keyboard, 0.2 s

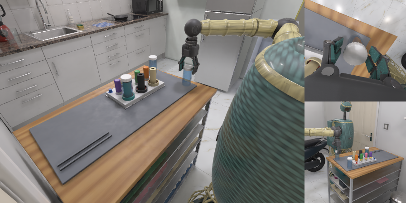R 207 432 901, 1 100 0, 80 -1 -59, 74. Base. Camera 546, -1 60 80, 100 2 0

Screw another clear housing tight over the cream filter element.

> w1 x29
